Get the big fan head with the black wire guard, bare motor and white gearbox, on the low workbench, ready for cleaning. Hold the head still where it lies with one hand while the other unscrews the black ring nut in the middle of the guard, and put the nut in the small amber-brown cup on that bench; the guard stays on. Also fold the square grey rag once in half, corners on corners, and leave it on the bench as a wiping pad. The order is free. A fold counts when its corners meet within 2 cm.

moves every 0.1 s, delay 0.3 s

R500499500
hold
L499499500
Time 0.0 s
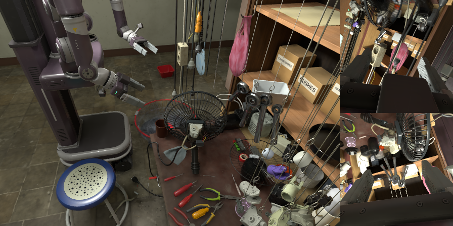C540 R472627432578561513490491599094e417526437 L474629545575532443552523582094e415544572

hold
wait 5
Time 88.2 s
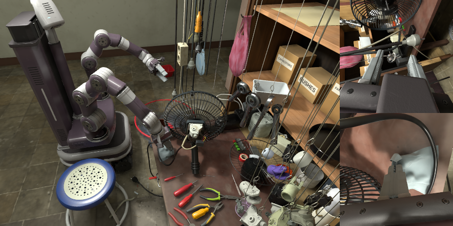C540 R502715438543590506414542471002e426621454 L494668541564532430498592540050e400616563

hold
hold
hold
hold
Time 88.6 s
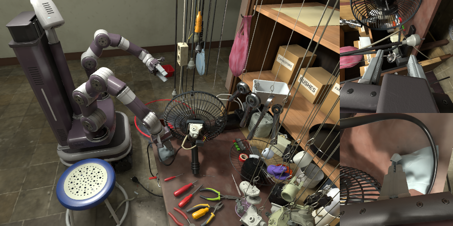C540 R502715438543590506414542471002e426621454 L494668541564532430498592540050e400616563

hold
hold
hold
hold
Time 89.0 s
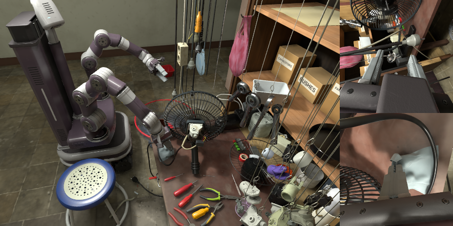C540 R502715438543590506414542471002e426621454 L494668541564532430498592540050e400616563

hold
hold
hold
hold
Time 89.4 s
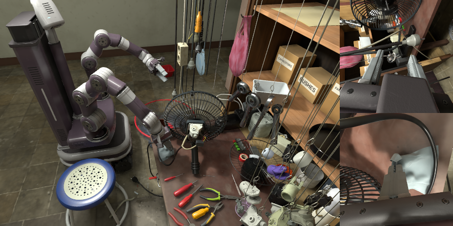C540 R502715438543590506414542471002e426621454 L494668541564532430498592540050e400616563

hold
hold
hold
hold
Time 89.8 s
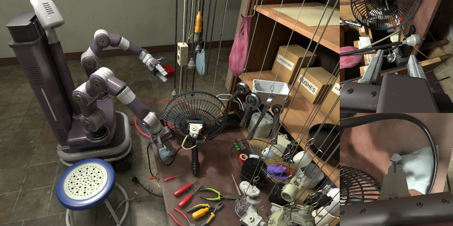C540 R502715438543590506414542471002e426621454 L494668541564532430498592540050e400616563

hold
hold
hold
hold
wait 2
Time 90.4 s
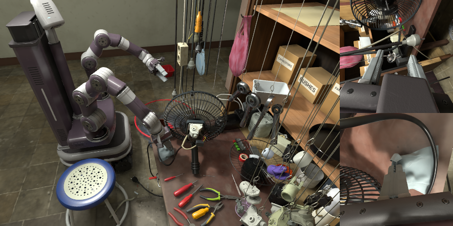C540 R502715438543590506414542471002e426621454 L494668541564532430498592540050e400616563

hold
hold
hold
hold
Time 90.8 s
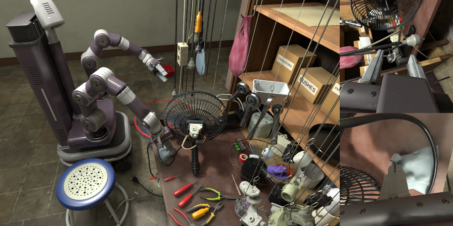C540 R502715438543590506414542471002e426621454 L494668541564532430498592540050e400616563

hold
hold
hold
hold
